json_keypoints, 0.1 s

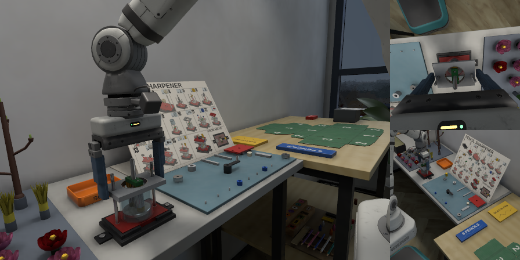R 508 206 81, 0 0 -100, 18 98 0, 102. Camera 184 458 245, 57 -80 -19, -82 -58 -5
{"arm": {"points": [507.2, 206.1, 201.5, 496.7, 146.0, 81.5, 518.6, 265.8, 81.4]}}

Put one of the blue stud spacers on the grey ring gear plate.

{"arm": {"points": [507.3, 206.1, 215.2, 496.3, 143.1, 95.2, 519.3, 268.8, 95.2]}}
